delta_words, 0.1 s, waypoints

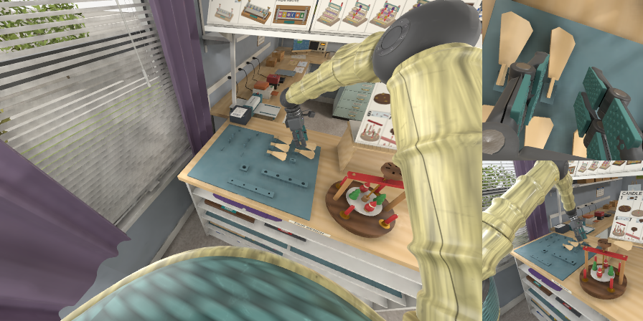R 306 549 666, 40 90 -18, -39 -1 -92, 40. Camera 660, 0 72 69, 100 0 0

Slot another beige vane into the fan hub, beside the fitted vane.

R left 4 down 5 away 9 tipaway 1
